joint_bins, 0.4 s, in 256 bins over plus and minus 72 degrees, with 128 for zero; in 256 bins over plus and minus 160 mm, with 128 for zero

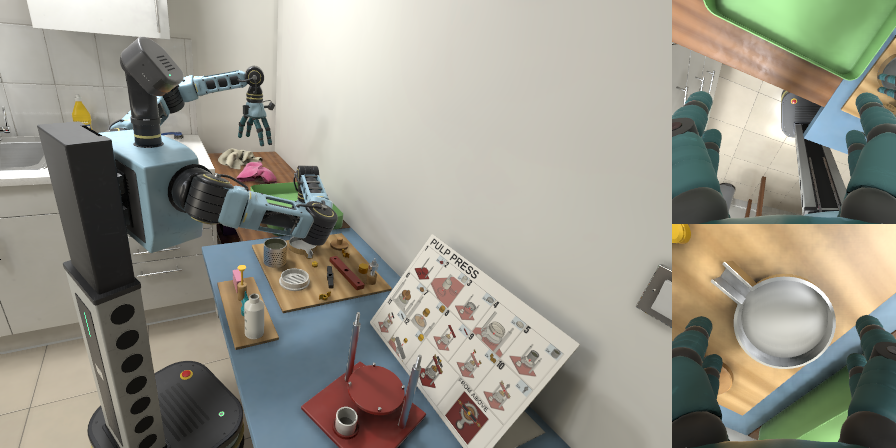R joints 68 31 -71 90 -109 96 127, 503 -124 865, 0 -1 -100, -30 95 -1, 112, tips 19 -66 131, 19 66 131, -19 66 131, -19 -66 131. L joints 120 32 -101 70 -68 104 -52, 536 200 1132, 0 0 -100, 0 -100 0, 112, tips 19 66 131, 19 -66 131, -19 -66 131, -19 66 131. Torso joints 661. Base. Camera -354 -947 1508, 70 56 -45, 66 -75 10

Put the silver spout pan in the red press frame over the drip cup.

126 128 127 127 127 125 127 243 128 132 128 128 124 128 128 123 128 128 133 128 128 128 128 128 128 128 128 255 128 128 128 128 128 128 128 128 128 128 128 128 128 128 128 128
